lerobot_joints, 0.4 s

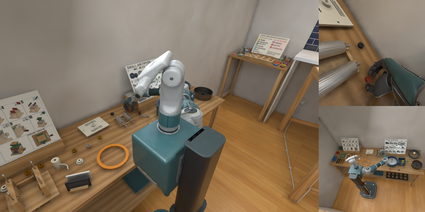R joints 80 49 -98 69 75 -36 7, 696 -296 26, 6 -14 -99, 94 34 1, 27, tips 15 26 124, 24 68 126, 6 68 125, -10 41 66, -21 39 60. Torso joints 679. Base. Camera -228 352 815, 57 -61 -55, -71 -70 5
{"j1.pos": 79.8, "j2.pos": 48.6, "j3.pos": -97.6, "j4.pos": 69.3, "j5.pos": 75.2, "j6.pos": -36.5, "j7.pos": 7.1, "grip.pos": 28, "thumb_x.pos": 15.1, "thumb_y.pos": 25.9, "thumb_z.pos": 124.5, "index_x.pos": 24.2, "index_y.pos": 68.0, "index_z.pos": 125.5, "middle_x.pos": 5.9, "middle_y.pos": 68.4, "middle_z.pos": 124.9, "ring_x.pos": -9.7, "ring_y.pos": 40.6, "ring_z.pos": 66.1, "little_x.pos": -21.2, "little_y.pos": 38.9, "little_z.pos": 59.6, "t1.pos": 679.2, "forward.pos": 0.0, "left.pos": 0.0, "turn_left.pos": 0.0}

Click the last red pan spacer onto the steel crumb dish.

{"j1.pos": 78.3, "j2.pos": 47.9, "j3.pos": -97.5, "j4.pos": 68.0, "j5.pos": 75.0, "j6.pos": -35.1, "j7.pos": 6.8, "grip.pos": 28, "thumb_x.pos": 14.9, "thumb_y.pos": 25.3, "thumb_z.pos": 124.4, "index_x.pos": 24.2, "index_y.pos": 67.9, "index_z.pos": 125.5, "middle_x.pos": 5.9, "middle_y.pos": 68.3, "middle_z.pos": 124.8, "ring_x.pos": -9.7, "ring_y.pos": 40.7, "ring_z.pos": 65.5, "little_x.pos": -20.9, "little_y.pos": 38.8, "little_z.pos": 59.6, "t1.pos": 679.1, "forward.pos": -0.1, "left.pos": 0.0, "turn_left.pos": 0.0}
